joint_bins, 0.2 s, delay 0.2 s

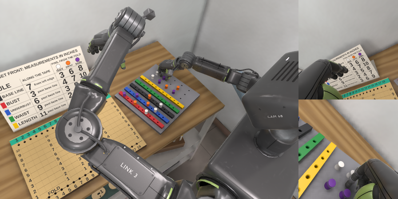R joints 29 45 -32 80 39 -53 20, 561 -363 32, 0 0 -100, 100 -1 0, 14, tips 15 26 124, 15 67 125, 6 44 74, -10 40 66, -21 39 60. L joints 106 14 -79 82 -111 93 -115, 555 3 430, 0 0 -100, -100 0 0, 96, tips 15 12 123, 21 -106 124, 4 -106 125, -13 -107 122, -28 -104 102. Torso joints 469. Base. Camera 98 374 988, 35 -48 -81, -74 -67 7

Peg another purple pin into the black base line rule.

128 128 128 128 128 128 128 8 128 130 128 128 125 128 128 128 128 128 128 128 128 128 128 128 128 128 128 128 128 128 255 128 128 128 128 128 128 128 128 128 128 128 128 128 128 128 128 128 128 128
